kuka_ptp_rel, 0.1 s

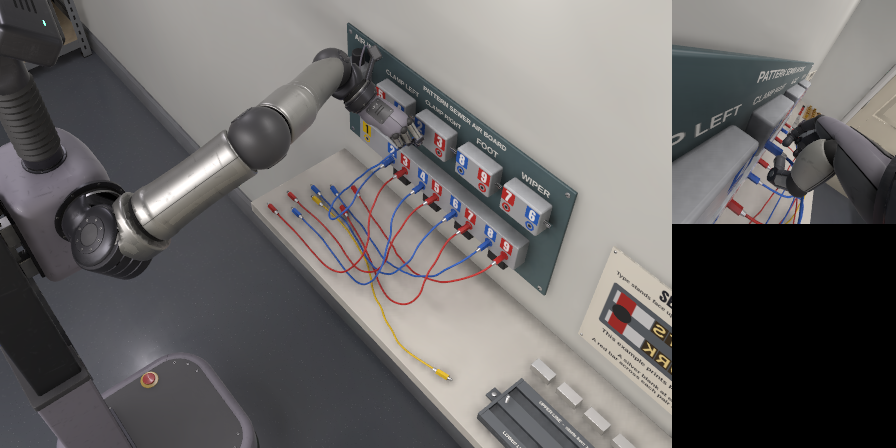R joints 124 20 42 78 82 84 -37, 630 -205 272, 40 -12 -91, 4 -99 14, 8, tips 13 27 89, 14 58 93, 5 37 55, -8 35 48. Torso joints 774. Base. Camera -62 -953 1269, 36 52 -77, 80 -60 -4

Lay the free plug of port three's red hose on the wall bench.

PTP_REL {A1 2.05, A2 2.15, A3 0.85, A4 4.65, A5 -0.96, A6 0.46, A7 0.90}
GRIP(10.2)
SET_index({index_x -0.1, index_y -1.6, index_z 0.2})
SET_middle({middle_x 0.0, middle_y 0.9, middle_z 1.6})
SET_ring({ring_x 0.0, ring_y -0.9, ring_z 2.8})
SET_torso({t1 1.1})
